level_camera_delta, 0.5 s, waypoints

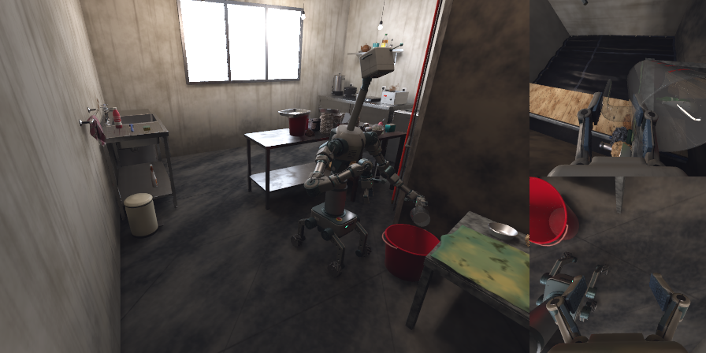R 620 748 1344, 21 97 -14, -55 -1 -84, 96. L 1125 937 1602, -42 -27 -86, -11 96 -25, 48. Base. Camera 1537, 0 40 91, 100 0 0

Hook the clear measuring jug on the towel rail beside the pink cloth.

R500501500500500500500 L492499482513499494491 B500500500
